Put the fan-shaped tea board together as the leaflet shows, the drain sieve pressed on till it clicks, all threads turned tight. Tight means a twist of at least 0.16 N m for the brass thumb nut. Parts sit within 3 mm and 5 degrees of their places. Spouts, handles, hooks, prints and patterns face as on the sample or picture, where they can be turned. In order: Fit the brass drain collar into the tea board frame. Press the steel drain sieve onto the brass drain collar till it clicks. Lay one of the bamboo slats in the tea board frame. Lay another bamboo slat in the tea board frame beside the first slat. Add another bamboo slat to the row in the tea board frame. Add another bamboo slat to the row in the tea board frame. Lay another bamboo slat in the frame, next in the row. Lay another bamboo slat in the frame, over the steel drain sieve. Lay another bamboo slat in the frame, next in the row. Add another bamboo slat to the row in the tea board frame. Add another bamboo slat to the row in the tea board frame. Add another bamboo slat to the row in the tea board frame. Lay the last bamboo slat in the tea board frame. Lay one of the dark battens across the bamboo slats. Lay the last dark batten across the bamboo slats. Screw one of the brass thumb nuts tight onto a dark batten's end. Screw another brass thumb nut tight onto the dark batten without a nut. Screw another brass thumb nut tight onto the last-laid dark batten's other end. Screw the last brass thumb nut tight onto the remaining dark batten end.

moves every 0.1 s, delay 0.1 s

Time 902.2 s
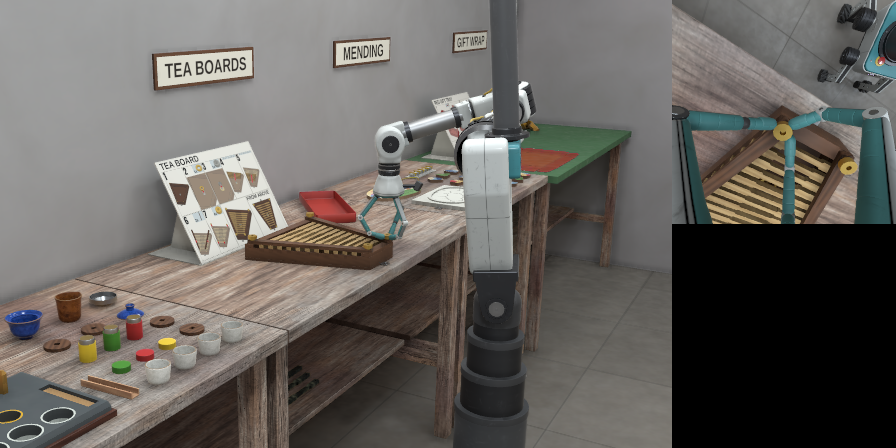C515 R536658797500600501454501411020t500482666i513506666m491515666e621558807

Rt500496500i502502499m495500500
Rt500492501i508506500m488501501
Rt500494501i509507501m489500501
Ri506505501m493499501
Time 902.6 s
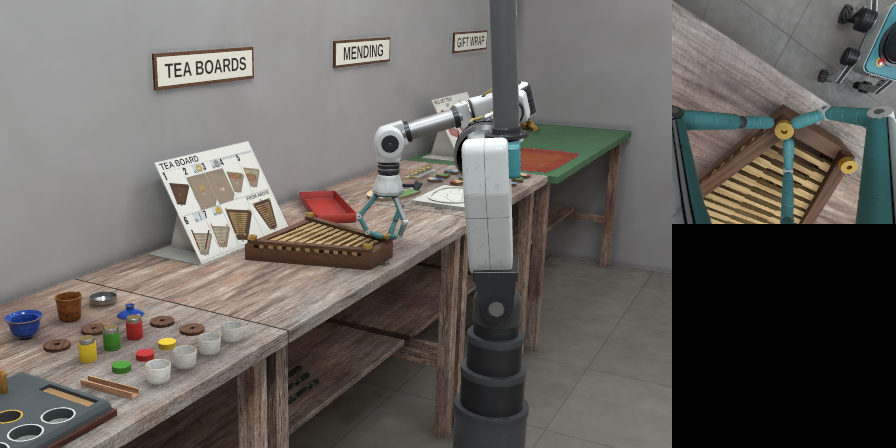C515 R536657798500600500454501411030t500477667i517509666m485515667e621558807

R501495498t500497500i503502501m496499500
R501488498t500492510i506503510m493502510
R500475497t500487525i511506525m489506525
R498460495t500493525i505503524m495503524
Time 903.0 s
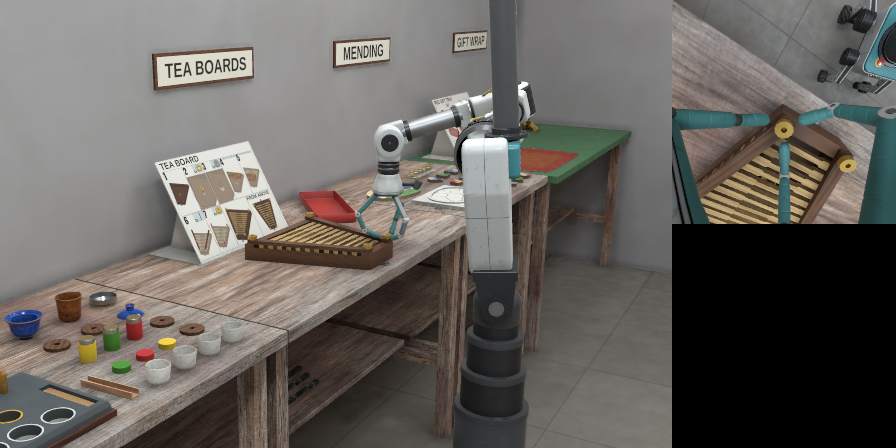C515 R536656798500600500454501411046t500470670i526515670m475515670e621558807

R495448491t500499514i504502516m496502516
R492442487t500497506i502501507m498501507
R490444485m497501503e496505503
R490451486e492508505
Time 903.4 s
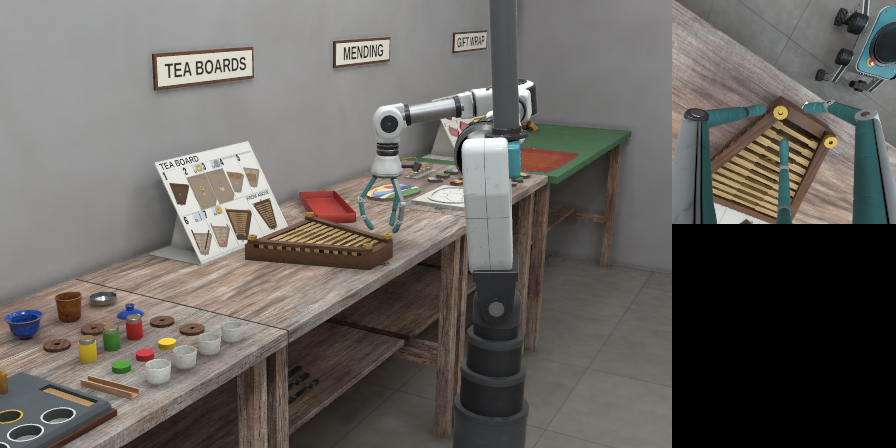C515 R535641796500600501454501411066t500462696i535520696m466520696e622557806

R492461487e491508505
R494471490500500500500e493506504
R497481493e496503502
R498489496e499502501
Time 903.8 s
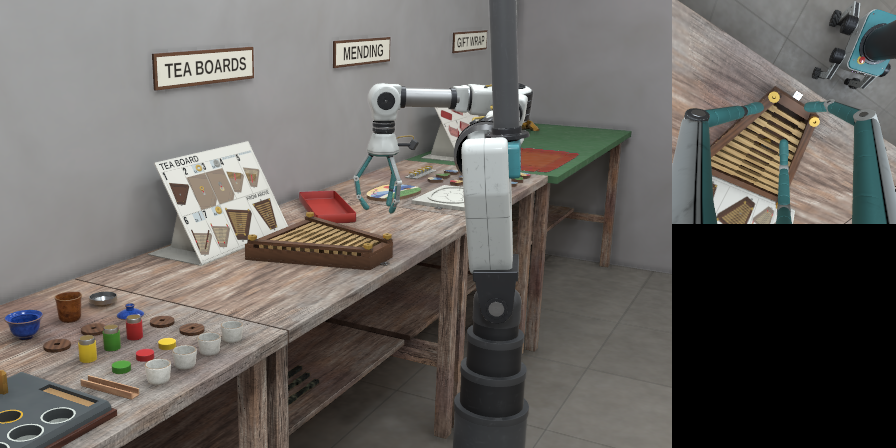C515 R532627791500600500454501411070t500458697i536521697m464520697e619559807

hold
hold
hold
hold
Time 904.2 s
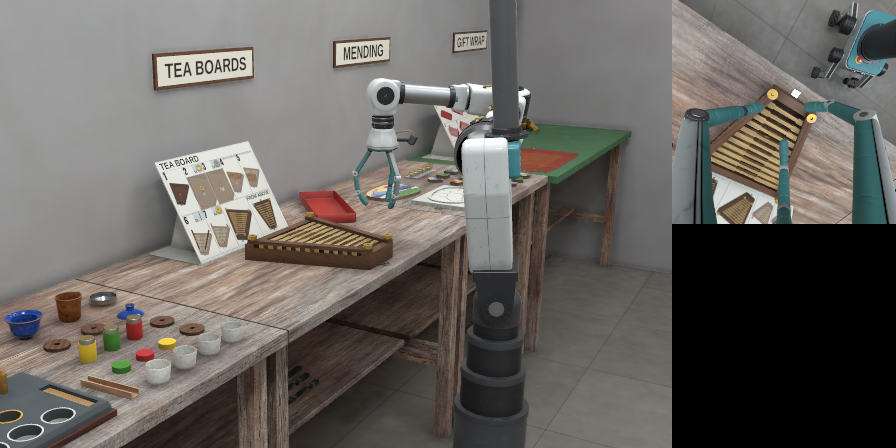C515 R531625791500600500454500411070t500458697i536521697m464520697e618560808

hold
hold
hold
hold
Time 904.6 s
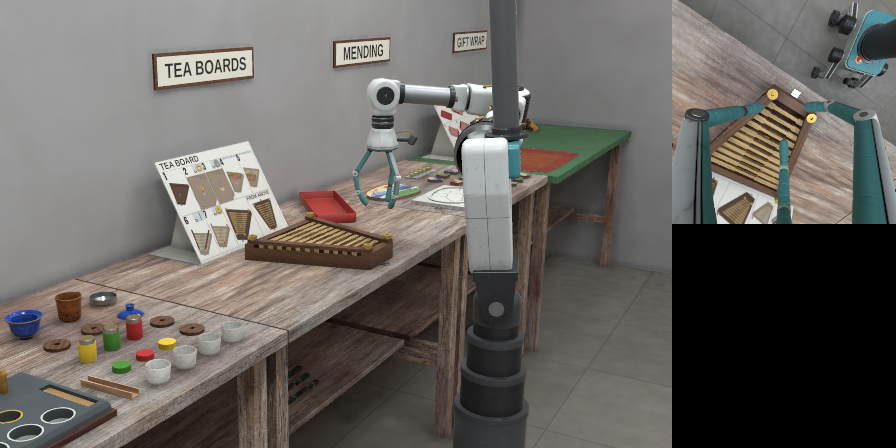C515 R531625791500600500454500411070t500458697i536521697m464520697e618560808

hold
hold
hold
hold
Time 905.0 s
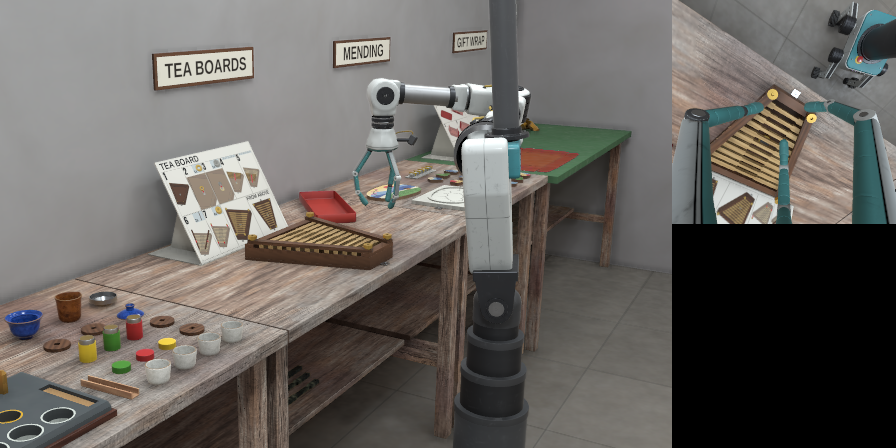C515 R531625791500600500454500411070t500458697i536521697m464520697e618560808

done
